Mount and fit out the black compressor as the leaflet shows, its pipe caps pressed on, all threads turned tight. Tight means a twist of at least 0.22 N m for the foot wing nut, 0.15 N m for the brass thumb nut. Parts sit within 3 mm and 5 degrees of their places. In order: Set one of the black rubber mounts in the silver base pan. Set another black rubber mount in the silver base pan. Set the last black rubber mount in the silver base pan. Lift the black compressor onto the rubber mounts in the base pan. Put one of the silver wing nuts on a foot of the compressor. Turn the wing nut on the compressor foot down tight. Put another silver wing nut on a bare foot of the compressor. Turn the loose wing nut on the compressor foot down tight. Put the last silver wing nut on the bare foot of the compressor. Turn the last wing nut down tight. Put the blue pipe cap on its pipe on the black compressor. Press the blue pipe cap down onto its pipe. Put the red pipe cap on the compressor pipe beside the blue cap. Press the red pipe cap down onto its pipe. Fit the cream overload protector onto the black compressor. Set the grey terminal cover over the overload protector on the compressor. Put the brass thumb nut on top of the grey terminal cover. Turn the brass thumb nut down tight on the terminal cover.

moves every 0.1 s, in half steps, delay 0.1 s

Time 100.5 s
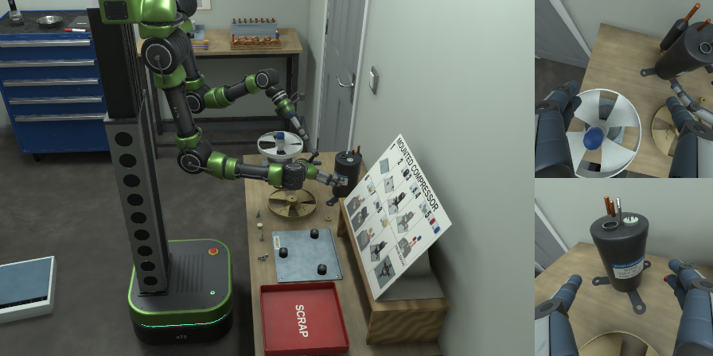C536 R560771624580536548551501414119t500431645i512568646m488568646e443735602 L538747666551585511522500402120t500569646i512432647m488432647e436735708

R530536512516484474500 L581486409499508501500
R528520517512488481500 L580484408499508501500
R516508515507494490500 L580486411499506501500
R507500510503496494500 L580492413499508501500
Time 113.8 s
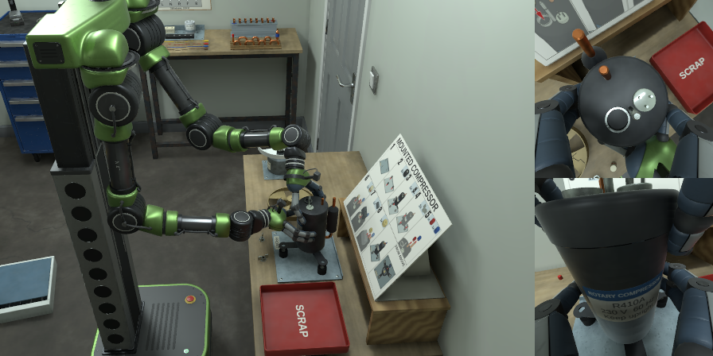C536 R538768549598517490489500401089t500443645i512549646m488549647e397737529 L538753550541587472442501419090t500553645i512446647m488447647e446720617

hold
R494494503500500500500 L493490505
R494500503 L492496503500500500500
R493506502 L490502505
R493506502 L490502505
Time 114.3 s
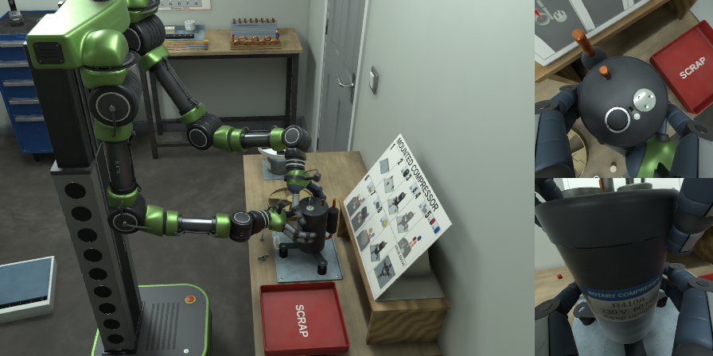C536 R538770549598518490489500401089t500443645i512549646m488549647e397737529 L538755550540587472442501419090t500553645i512446647m488446647e447720617

L490496505
R494492503
hold
hold
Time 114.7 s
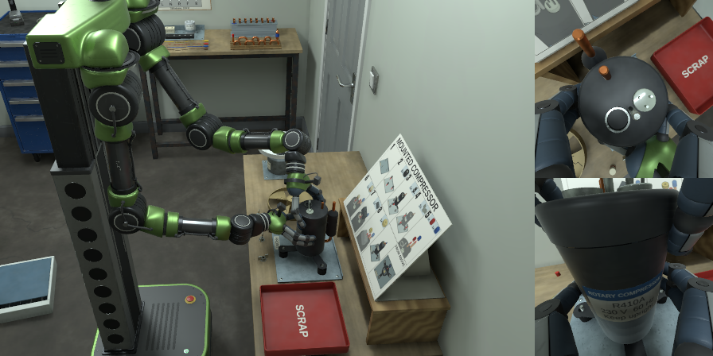C536 R538772549598518490489500401089t500443645i512549646m488549647e398737529 L538757550540587472442501419090t500553645i512446647m488447647e446720617

R494490503 L490486505
R496492502 L493488505
R496496502 L493492505
R497506503t500532498i500475498m500475498 L494506503t500469497i500525499m500525499
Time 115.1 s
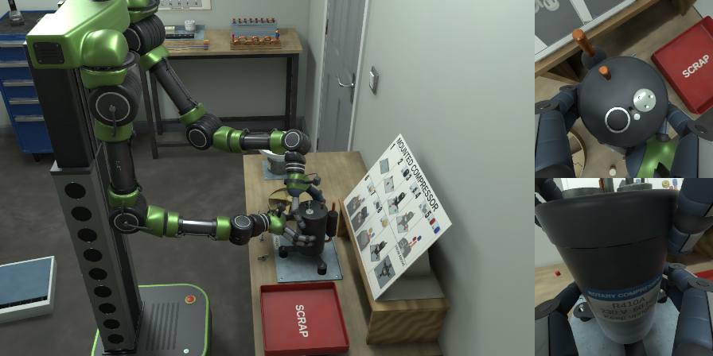C536 R538773549598518490489500401089t500443645i512549646m488549647e398737529 L538758550540587472442501419090t500553645i512446647m488447647e446720617

Rt500511501i500492500m500491500 Lt500489500i500508500m500508500
Rt500499500i500501500m500501500 Lt500501500i500499500m500499500
Rt500498500i500502500m500502500 Lt500502500i500498500m500498500
Rt500497500i500502500m500502500 L494502503t500503500i500498500m500498500
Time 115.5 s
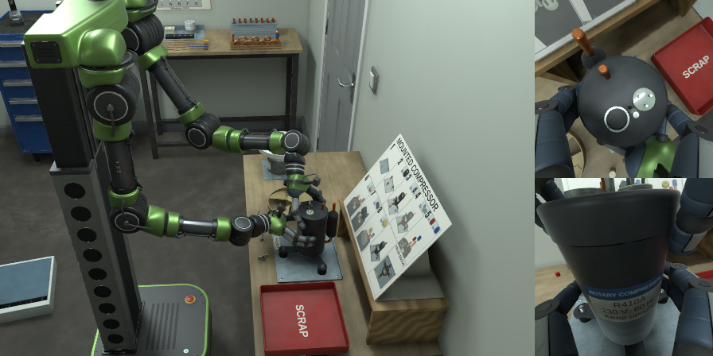C536 R538772549598517490489500401093t500441645i512552646m488552646e399737529 L538758550541587471442501419094t500555645i512443647m488444647e447719617

Rt500496500i500503500m500503500 Lt500504500i500497500m500497500
Rt500490500i500514500m500513500 Lt500511500i500490500m500491500
Rt500494500i500512500m500512500 Lt500509500i500492500m500493500
Rt500498500i500507500m500508500 Li500496500
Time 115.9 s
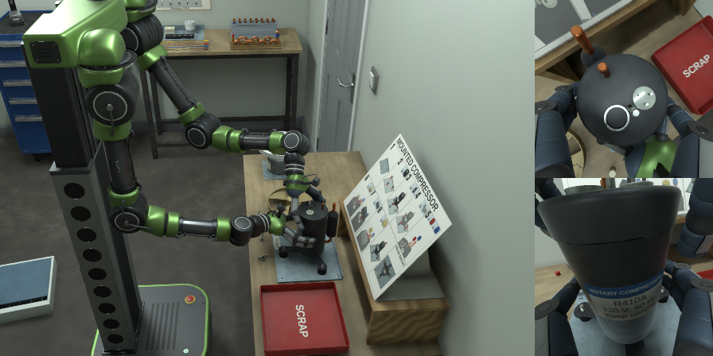C536 R538773550598517490490500401112t500433645i512563647m488563647e400737529 L537758550541587472442501419111t500564645i512435647m488437647e447719617

Rm500502500
hold
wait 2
R479494502 L490482507
R456490503 L482464513
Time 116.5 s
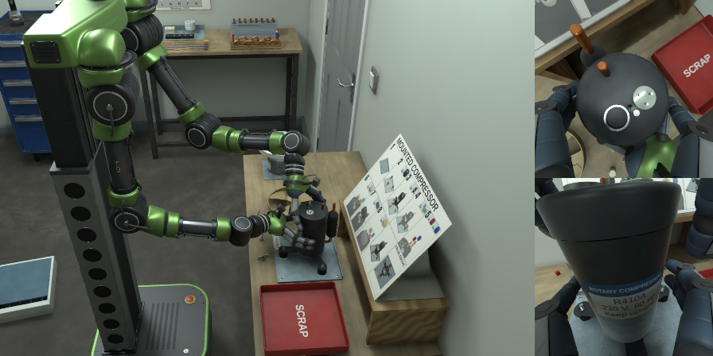C536 R537773550598518490489500401113t500434645i512565647m488565647e399737529 L537758551540587472442501419113t500566645i512435647m488436647e447720617

R428486507 L471442520
R415480509 L465430523
R418482509500498503500 L465432523
R432484508500494506500t500505500i500496500m500496500 L472440518t500495500i500504500m500504500
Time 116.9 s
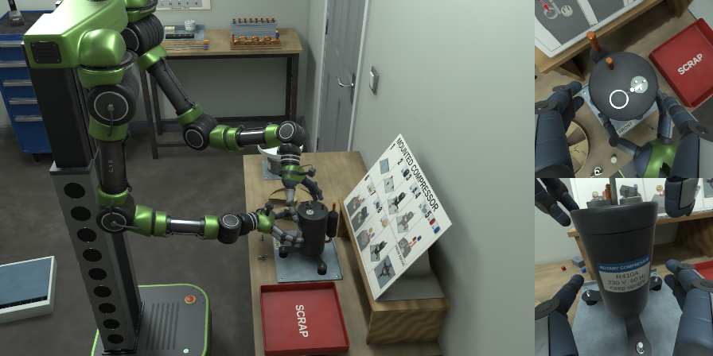C536 R525771551598518490490500401113t500434645i512565647m488565647e387735527 L532748554541587472442501419113t500566645i512435647m488436647e444722619

R448486506502492510500t500513500i500488500m500488500 L482452513t500487500i500512500m500512500
R456488506500490511500t500513500i500488500 L490456507t500487500m500512500
R461488507502490513500t500513500i500488500m500489500 L497458503t500488500i500511500m500511500
R465488508501490514500t500513500i500488500m500488500 L500456500t500487500i500511500m500512500
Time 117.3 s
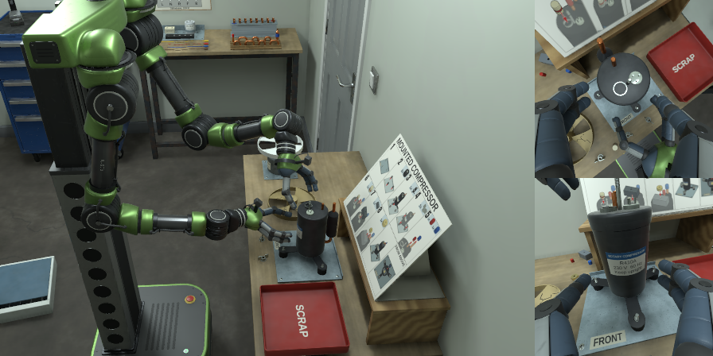C536 R517769552597524495495500400086t500448645i512552647m488553647e379734527 L530740556541587472442501419087t500552645i512447647m488448647e444722619

R468488511501490514500t500513500i500488500m500488500 L501456499t500487500i500512500m500512500
R472488510499490513500t500512500i500488500m500488500 L503456497t500488500i500512500m500512500
R476488511499490513500t500512500i500488500m500488500 L503458497t500488500i500512500m500512500
R479488511499490513500t500512500i500488500m500488500 L501464499t500488500i500512500m500512500
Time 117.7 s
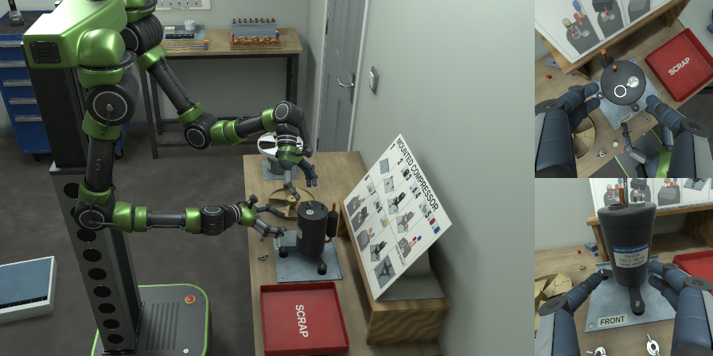C536 R512768554595532501501500400056t500464645i512537647m488538647e375732527 L531733555541587472442501419057t500536645i512461647m488463647e447720618

R482488513501488514500t500512500i500488500m500488500 L499474501t500488500i500512500m500512500
R483490512499488516500t500512500i500488500m500488500 Lt500488500i500512500m500512500
R485490513499488516500t500505500i500489500m500488500 L496494502t500495500i500512500m500511500
R486490512498490514500t500504500i500495500m500494500 Lt500495500i500506500m500506500
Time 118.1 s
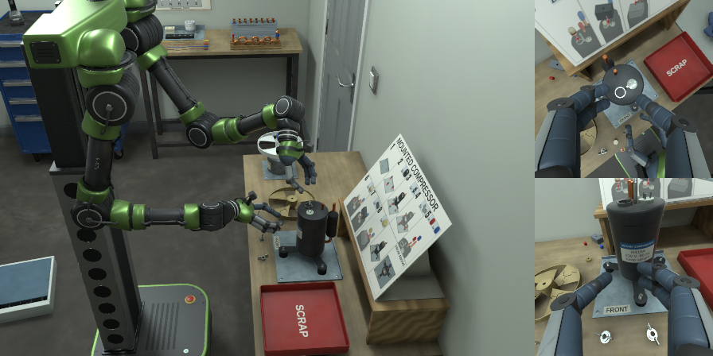C536 R509767556591540507507501400029t500477645i512523647m488524647e374732527 L531730555541587472442501419029t500523645i512476647m488477647e448719617

R486490512498490514500t500501500i500499500m500499500 Lt500499500i500501500m500501500
R486488512498490514500t500507498i500496499m500496499 Lt500492498i500504498m500504498
R486488512498490514500t500501500i500499500m500499500 Lt500499500i500501500m500501500
R486488515498490514500t500505498i500495498m500494498 L499498501t500495499i500505499m500505499
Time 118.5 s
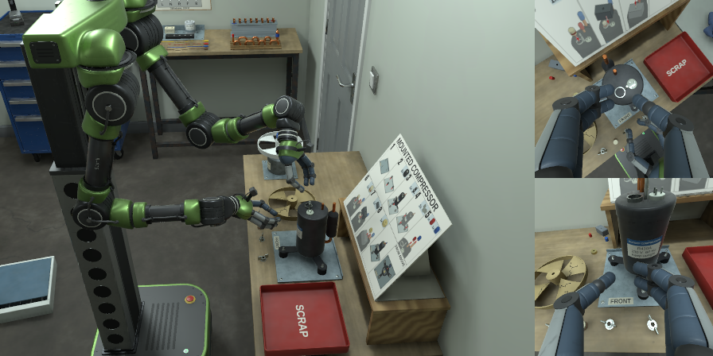C536 R507765558587548512513500401021t500481645i512520646m488520646e375732528 L531730555541587472442501419021t500518645i512480646m488481646e448719617

R486490515498490514500t500498501i500500501m500499500 Lt500502501i500501501m500500501
R485490513498490514500
R485490513496490513500i500501501m500502501
R483490512496488513500 Lm500499500
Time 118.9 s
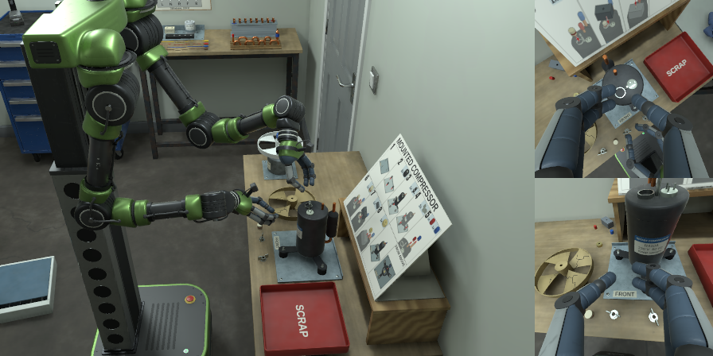C536 R505764560582555516519500402022t500480645i512520647m488519646e376733528 L531730555541587472442501419021t500520645i512481647m488481647e448719617

R483490512496488513500 Lt500501500
R483490512498488514500
R482490513498490514500
R482488513496490513500
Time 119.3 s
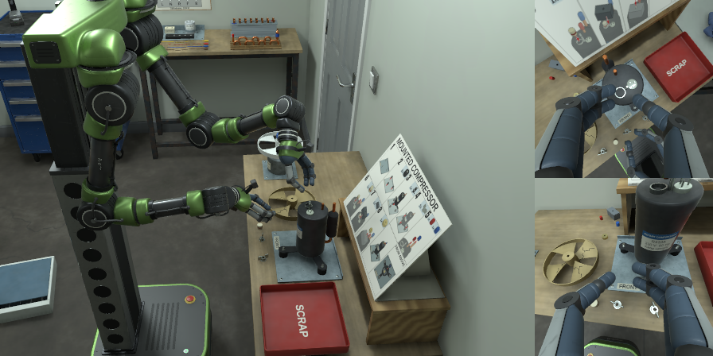C536 R503763562576562520525501403022t500480645i512519647m488519647e378733528 L531730555541587472442501419023t500521645i512481647m488481647e448719617

R479490514495490514500
R479490511495490514500
R479490511496490513500
R483492509496492510500
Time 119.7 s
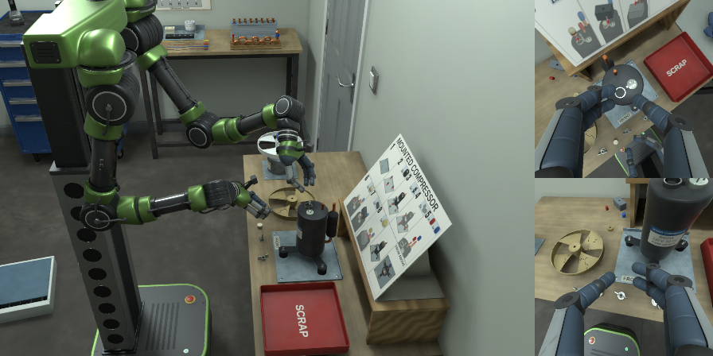C536 R499761564569568523531500405022t500480645i512519647m488519647e380734528 L531730555541587472442501419023t500521645i512481647m488481647e448719617

R488494508496494507500
hold
R496498502
hold
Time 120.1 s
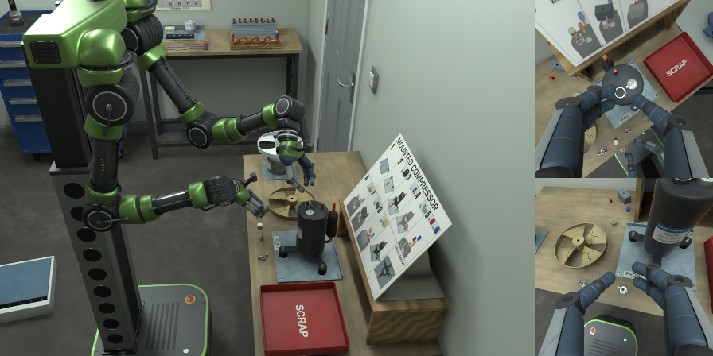C536 R498761565567571523533500406022t500480645i512519647m488519647e381734528 L531730555541587472442501419023t500521645i512481647m488481647e448719617

hold
B500497500
B499490500
B497480501
B495468501
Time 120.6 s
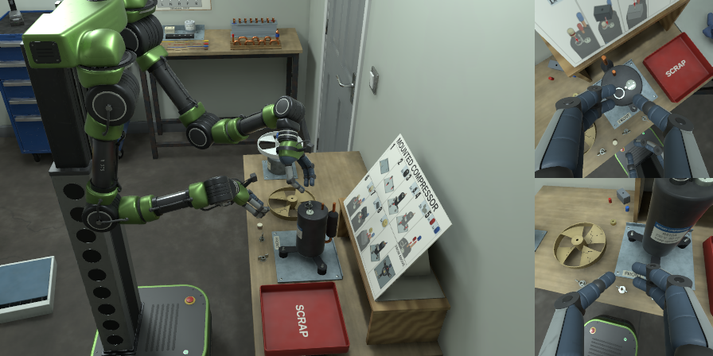C536 R498761562567571523533499406022t500480645i512519647m488519647e381734524 L531730553540587471442500419023t500521645i512481647m488481647e448719613

B494458501
B493449500
B492443501
B492438501
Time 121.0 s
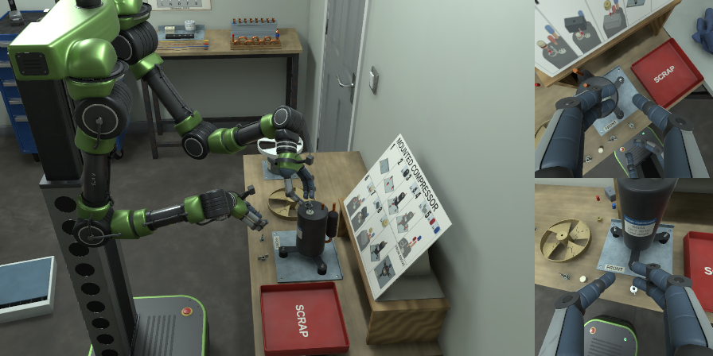C536 R496761545567571523533500406022t500480645i512519647m488519647e380734511 L530730535541587472442501419023t500521645i512481647m488481647e446719600

B492436502
B491436501
B491437501
B492440501
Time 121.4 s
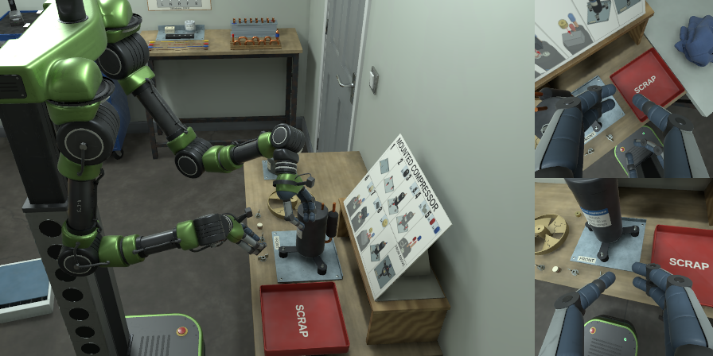C536 R495761515566571524534500406022t500480645i512519647m488519647e378734478 L528730506541587472442501418023t500521645i512481647m488481647e444719568

B493446501
B493453501
B494462501
B496472501
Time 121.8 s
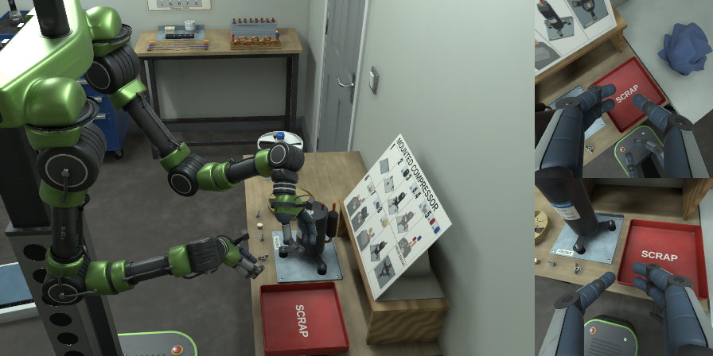C536 R493761495566571524534500406022t500480645i512519647m488519647e377734458 L527730485541587472442501418023t500521645i512481647m488481647e443719548

B498483500
hold
hold
hold
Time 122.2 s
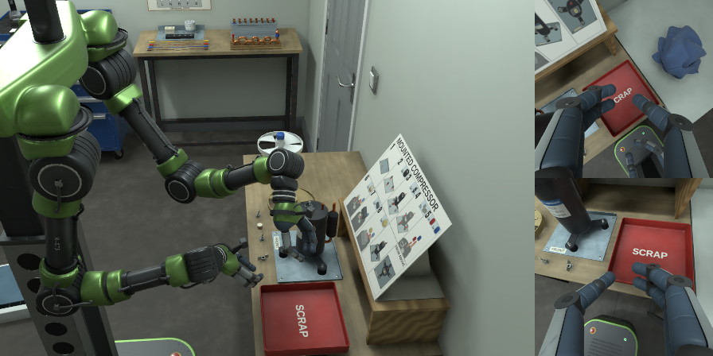C536 R493761491566571524534500406022t500480645i512519647m488519647e377734453 L527730482541587472442501418023t500521645i512481647m488481647e442719543

hold
hold
hold
hold
